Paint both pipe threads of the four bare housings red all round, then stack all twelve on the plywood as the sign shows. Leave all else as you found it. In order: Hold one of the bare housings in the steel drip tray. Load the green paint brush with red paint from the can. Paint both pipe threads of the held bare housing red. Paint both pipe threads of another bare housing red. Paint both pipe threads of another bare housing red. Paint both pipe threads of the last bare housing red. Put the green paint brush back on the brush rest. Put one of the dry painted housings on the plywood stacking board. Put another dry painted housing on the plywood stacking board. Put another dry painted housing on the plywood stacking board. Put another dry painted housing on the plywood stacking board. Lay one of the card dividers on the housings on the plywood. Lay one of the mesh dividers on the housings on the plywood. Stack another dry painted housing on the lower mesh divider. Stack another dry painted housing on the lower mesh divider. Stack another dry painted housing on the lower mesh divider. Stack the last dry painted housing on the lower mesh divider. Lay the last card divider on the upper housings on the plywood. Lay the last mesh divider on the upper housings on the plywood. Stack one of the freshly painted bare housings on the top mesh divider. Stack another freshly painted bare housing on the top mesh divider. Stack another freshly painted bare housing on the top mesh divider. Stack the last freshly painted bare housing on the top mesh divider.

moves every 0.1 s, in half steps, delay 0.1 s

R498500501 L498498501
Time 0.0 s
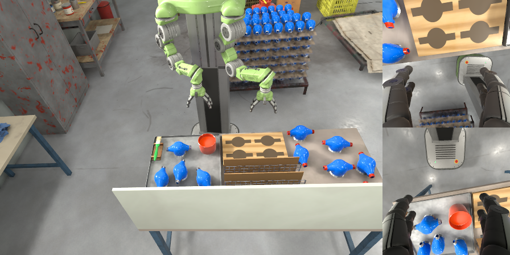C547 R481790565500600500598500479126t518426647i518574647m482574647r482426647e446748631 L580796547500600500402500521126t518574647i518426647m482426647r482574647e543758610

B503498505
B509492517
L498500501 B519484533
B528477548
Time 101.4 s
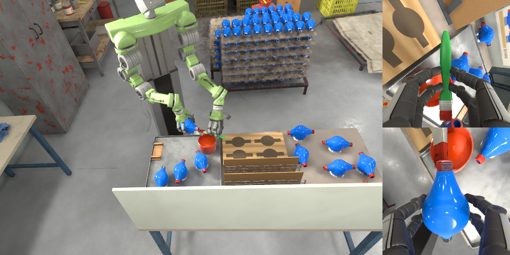C547 R459810538521597507448518416069t519457646i518542646m482542646r482457646e392768586 L501809514480581445445444438012t519512646i518484646m482489645r482510645e482765619

Ri503446479m503447479r503554479 L486486485
Ri503446479m503447479r503554479 L479478479
Rt499535491i503446479m503447479r503554479 L476474475
Ri503446479m503447479r503554479 L480476480
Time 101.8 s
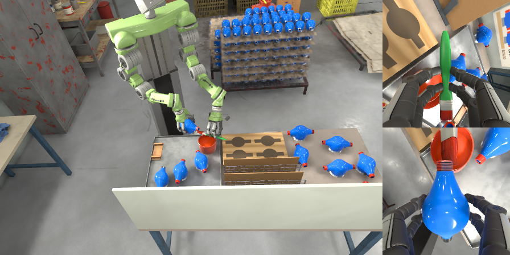C547 R459810538521597507448518416069t519457646i518542646m482542646r482457646e392768586 L498807510481581445446444437012t519512646i518484646m482489645r482511645e482763615

Ri503446479m503447479r503554479 L483480488
Ri503446479m503447479r503554479 L489484498
Ri503446479m503447479r503554479 L491484504
Ri503447479m503447479r503554479 L492484509
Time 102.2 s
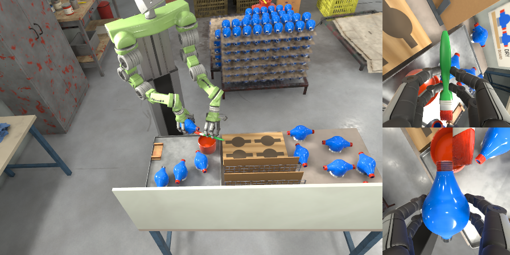C547 R459810538521597507448518416069t519457646i518542646m482542646r482457646e392768586 L495803507481581444446444437012t519512646i518484646m482489645r482511645e481762615

Ri504447479m504447479r504554479 L497482512
Ri504447479m504447479r504554479 L501480517
Ri504446479m504447479r504554479 L505478516
Ri504446479m504447479r504554479 L507484512
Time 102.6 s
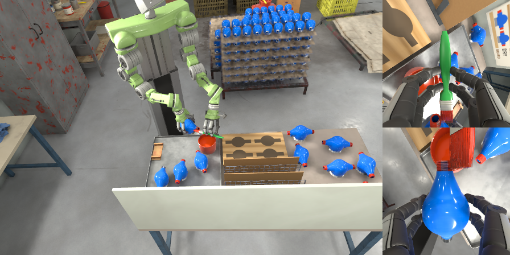C547 R459811538521597508448518416069t519457646i518542646m482542646r482457646e392768586 L495799510481581444446444437012t519512646i518484646m482489645r482511645e481761616

Ri504446479m504447479r504554479 L510490510
Ri504447479m504447479r504554479 L513494508
Ri504446479m504447479r504554479 L512498509
Ri504446479m504447479r504554479 L508502511t499468481m500544466r500458469
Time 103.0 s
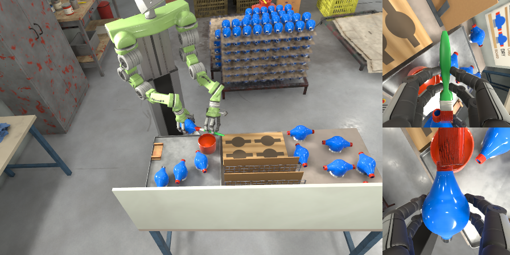C547 R459811538521597508448518416069t519457646i518542646m482542646r482457646e392768586 L498798511480581445446444437012t519512646i518484646m482489645r482511645e481761617

Ri504446479m504447479r504554479 L512508519
Ri504446479m504447479r504554479 L518516527
Ri504446479m504447479r504554479 L520522530
Ri504446479m504447479r504554479 L517520525
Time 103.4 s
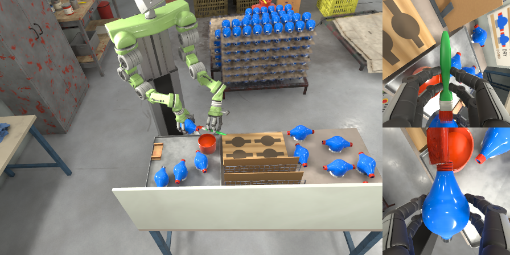C547 R459811538521597508448518416069t519457646i518542646m482542646r482457646e392768586 L501800515480581445446444437012t518512646i518484646m482489645r482511645e481762620

Ri504446479m504447479r504554479 L511518517
Ri504446479m504447479r504554479 L501514512
Ri504446479m504447479r504554479 L496514508
Ri504446479m504447479r504554479 L494514502
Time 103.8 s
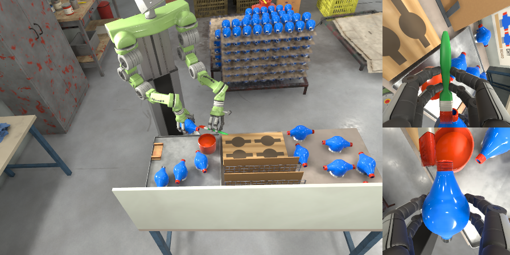C547 R459811538521597508448518416069t519457646i518542646m482542646r482457646e392768586 L503804518480581445446444437012t518512646i518484646m482489645r482511645e481763622

Ri504446479m504447479r504554479 L508506504
Ri504446479m504447479r504554479 L537492509
Ri504446479m504447479r504554479 L544488512
Ri504446479m504447479r504554479 L526492508
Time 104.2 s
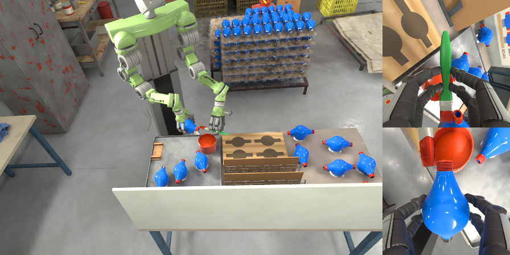C547 R459810538521597507448518416069t519457646i518542646m482542646r482457646e392768586 L507805519480581445446444438012t518512646i518484646m482489645r482511645e482763621

Ri504446479m504447479r504554479
Ri504446479m504447479r504554479
Ri504446479m504447479r504554479
Ri504446479m504447479r504554479
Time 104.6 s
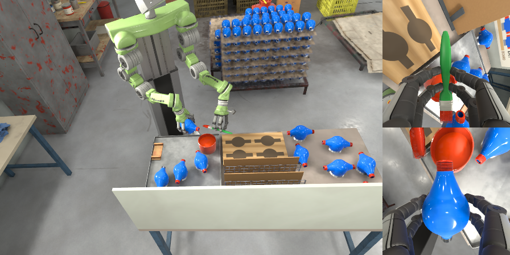C547 R459811538521597507448518416069t519457646i518542646m482542646r482457646e392768586 L509804520480581445446444437012t518512646i518484646m482489645r482511645e483763621

Ri504446479m504447479r504554479
R494496505500502500500i504446479m504447479r504554479e495490504 L502496499499500498500e500488497
R487494510501508502500i504446479m504447479r504554479e490492510 L508490494e504486492
R475494517503516500500i504446479m504447479r504554479 L507486490497502492500e504494492
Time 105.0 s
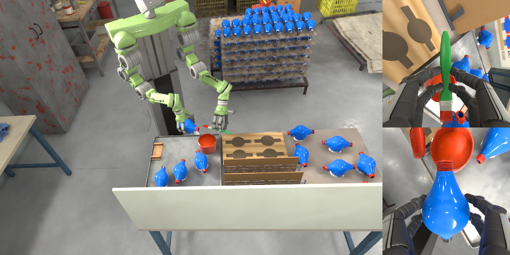C547 R458810539521597507446518418069t519457646i518542646m482542646r482457646e391766587 L510803519481581444445444438012t518512646i518484646m482489645r482511645e483761620

R465498524504522502500i504446479m504447479r504554479 L497492490493506488500
R464496525506524501500i504446479m504447479r504554479 L484492489489508478500
R470494520504520502500i504446479m504447479r504554479 L474492489485510474500
R480496513508534504500i504446479m504447479r504554479 L469494489485512471500
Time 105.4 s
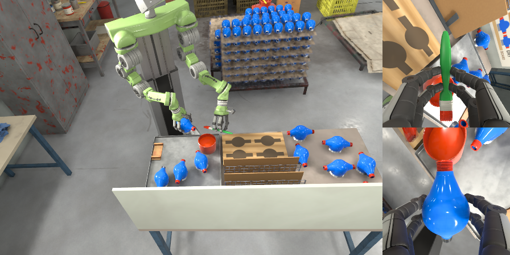C547 R452810543521597507434520428069t519457646i518542646m482542646r482457646e386768592 L508802516489579439435448445012t518512646i518484646m482489645r482511645e481763623

R492496506515568506500i504446479m504447479r504554479 L468496487484512469500
R498496501520594507500i504446479m504447479r504554479 L468496484483514468500
R500496500523602507500i504446479m504447479r504554479 L469496486481514469500
R500496503523604507500i504446479m504447479r504554479 L469496489483512471500
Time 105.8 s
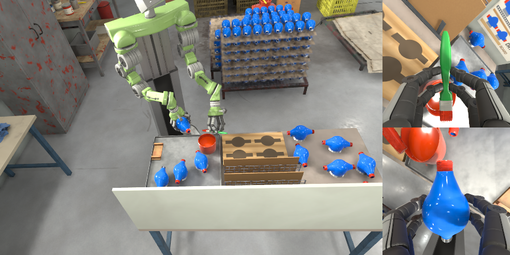C547 R451810543521597507407522470069t519457646i518542646m482542646r482457646e386770592 L502801513498574432421458456012t518512646i518484646m482489645r482511645e476767628

R500496503522604509500i504446479m504447479r504554479 L468502491485512471500
R500496503522604509500i504446479m504447479r504554479 L471510492486512475500
R498496501522604509500i504446479m504447479r504554479 L476526495488508481500
R498494501523604507500i504446479m504447479r504554479e505508496 L484542499492504486500e496510511
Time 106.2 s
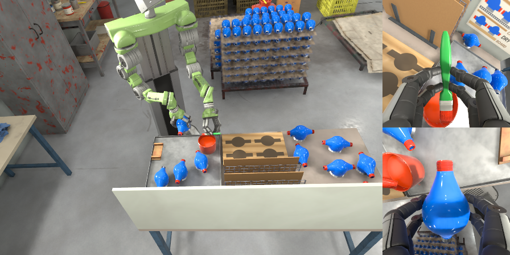C547 R451810544521598507412515546069t519457646i518542646m482542646r482457646e387774592 L497803510506566425411470467012t518512646i518484646m482489645r482511645e474771632

R498496501523604507500i504446479m504447479r504554479 L488558504
R500496503522604509500i504446479m504447479r504554479 L493558508499502498500
R500496503522604509500i504446479m504447479r504554479 L496550508
R498494501523604507500i504446479m504447479r504554479 L498520504
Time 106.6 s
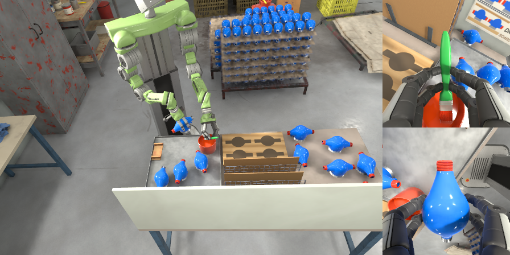C547 R451811544521598507468500595069t519457646i518542646m482542646r482457646e387776591 L495814511508564423409473469012t518512646i518484646m482489645r482511645e473773634

R498496501523604507500i504446479m504447479r504554479e504506495 L498488501e500508500
R504496499518584507500i504446479m504447479r504554479 L502458499
R512496496511550504500i504447479m504447479r504554479 L503440498
R523492487507526502500i504447479m504447479r504554479 L509436498501498504500
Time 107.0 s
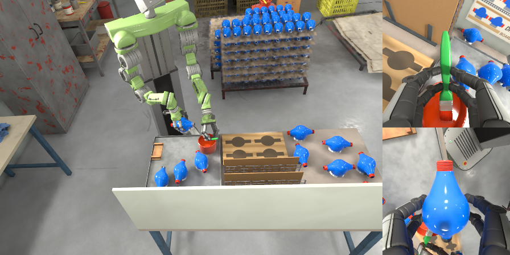C547 R452810543521597508535485592069t519457646i518542646m482542646r482457646e389778590 L495809510507564423409473469012t518512646i518484646m482489645r482511645e473773634

R532494483504522502500i504447479m504447479r504554479 L516446501506496511500
R534492482504522502500i504446479m504447479r504554479 L521464504509492518500
R528494487503518500500i504447479m504447479r504554479 L526480508513490523500
R516494491502512499500i504447479m504447479r504554479 L530492513515488526500
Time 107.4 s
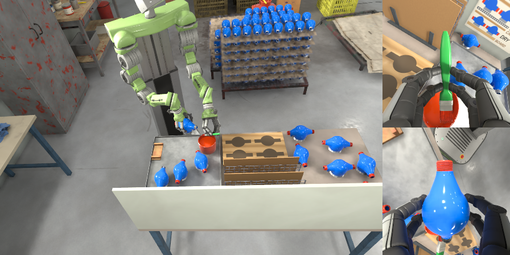C547 R458810539521598508549483586069t519457646i518542646m482542646r482457646e394778584 L499802511503569427414465463012t518512646i518484646m482489645r482511645e475769630

R506494498i504447479m504447479r504554479 L532496516516486531500
Ri505447479m505447479r505554479 L532500516516486531500
Ri505447479m505447479r505554479 L532498516516486531500
R498496501i505447479m505447479r505554479 L532500516516488531500
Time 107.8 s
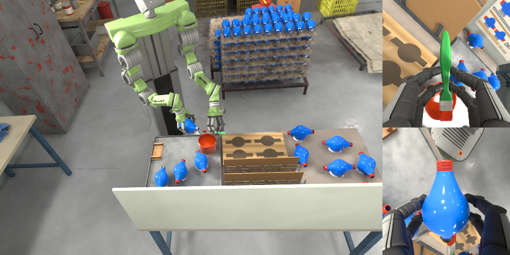C547 R459810539521597508551482584069t519457646i518542646m482542646r482457646e395778584 L506802514494576435428452450012t518512646i518484646m482489645r482511645e479765624

Ri505447479m505447479r505554479 L532502516516488531500
Ri505447479m505447479r505554479 L526502515515488526500
Ri505447479m505447479r505554479 L513502518513490523500
Ri505447479m505447479r505554479 L497502520509492516500
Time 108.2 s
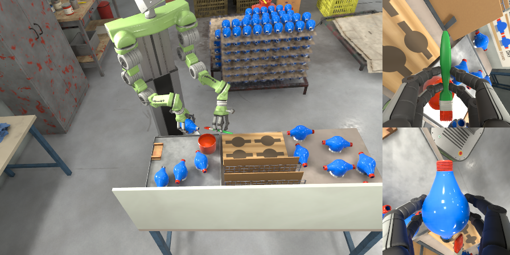C547 R460810538521597508551482584069t519457646i518542646m482542646r482457646e395778584 L511802517485580442441446440012t518512646i518484646m482489645r482511645e483761620

Ri505447479m505447479r505554479 L486502521506496508500
Ri505447479m505447479r505554479 L482502516
Ri505447479m505447479r505554479
Ri505447479m505447479r505554479 L495498504
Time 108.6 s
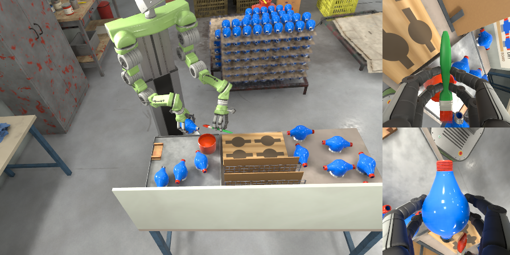C547 R459810539521597507551482584069t519457646i518542646m482542646r482457646e395778584 L509803520482581444446444437012t518512646i518484646m482489645r482511645e482761621

Rt499535491i505447479m505447479r505554479
Ri505447479m505447479r505554479 L500500503
Ri505447479m505447479r505554479
Ri505447479m505447479r505554479
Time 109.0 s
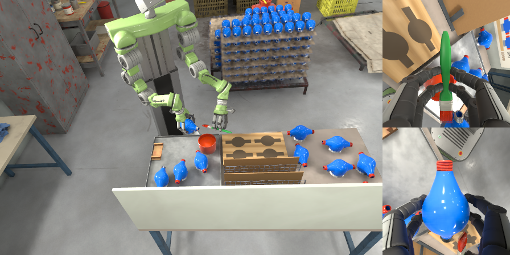C547 R459810538521597508551482584069t518457646i518542646m482542646r482457646e395778584 L509803520481581445446445437012t518512646i518484646m482489645r482511645e482761622

Ri505447479m505447479r505554479
Ri505447479m505447479r505554479
Ri505447479m505447479r505554479 L491500502498500501500
Ri505447479m505447479r505554479 L480506503
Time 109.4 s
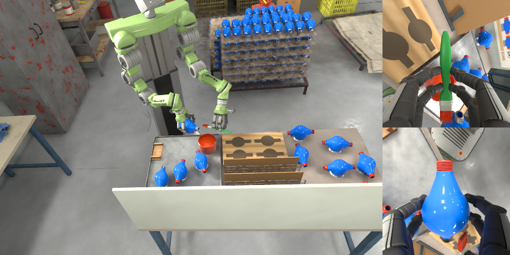C547 R459810538521597508551482584069t518457646i518542646m482542646r482457646e395778584 L508803520481581444446444437012t518512646i518484646m482489645r482511645e482761622

Ri505447479m505447479r505554479 L471510502
Ri505447479m505447479r505554479 L468510494
Ri505447479m505447479r505554479 L472512489
Ri505447479m505447479r505554479 L481516485
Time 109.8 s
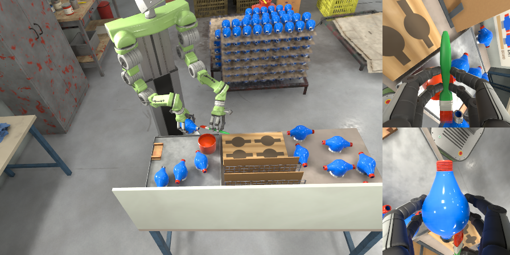C547 R459810539521597507551482584069t518457646i518542646m482542646r482457646e395778584 L503806519481581444446444437012t518512646i518484646m482489645r482511645e480762623

Ri505447479m505447479r505554479 L489518486t500468479r500458470
Ri505447479m505447479r505554479 L496512488
Ri505447479m505447479r505554479 L500502487
Ri505447479m505447479r505554479 L499500488
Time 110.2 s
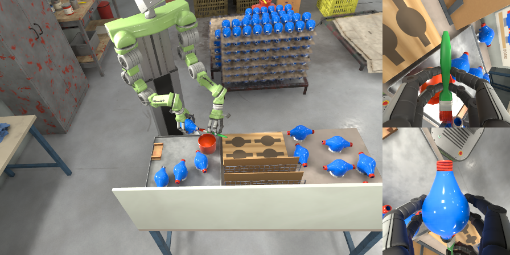C547 R459810538522597507551482584069t518457646i518542646m482542646r482457646e395778584 L501809516481581444446444437012t518512646i518484646m482489645r482510645e481763621

Ri505447479m505447479r505554479 L497498490
Ri505447479m505447479r505554479 L494494489
Ri505447479m505447479r505554479 L489488486
Ri505447479m505447479r505554479 L480480477
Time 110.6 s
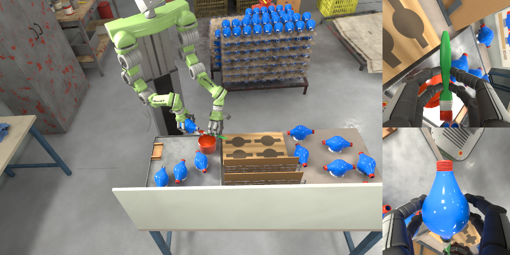C547 R459810538522597507551482584069t518457646i518542646m482542646r482457646e395778584 L501809513481581444446444437012t518512645i518484646m482489645r482511645e481763618

Ri505447479m505447479r505554479 L476476475
Ri505447479m505447479r505554479 L479474479
Ri505447479m505447479r505554479 L483478488
Ri505447479m505447479r505554479 L488482497
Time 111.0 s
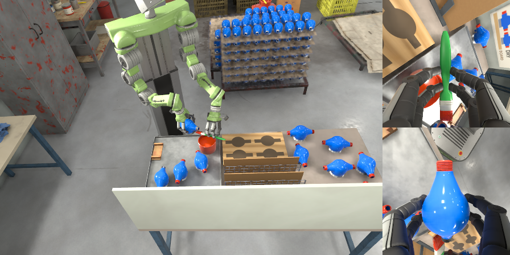C547 R459810538521597508551482584069t518457646i518542646m482542646r482457646e395778584 L496804508481581444446444437012t518512645i518484646m482489645r482511645e481761615

Ri505446479m505447479r505554479 L489486506
Ri505446479m505447479r505554479 L492486509
Ri505446479m505447479r505554479 L496482511
Ri505446479m505447479r505554479 L501478514
